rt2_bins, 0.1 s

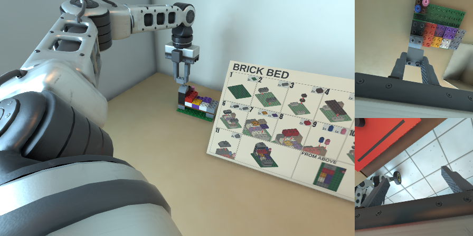R 378 -530 184, 0 0 -100, 0 -100 0, 110. L 451 549 157, -1 0 -100, 42 -91 0, 30. Base. Head 54 40. Camera 89 69 469, 44 62 -65, 81 -58 0

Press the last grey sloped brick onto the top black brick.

0 128 128 128 128 128 128 0 138 133 127 128 128 130 208 128 128 128 128 128
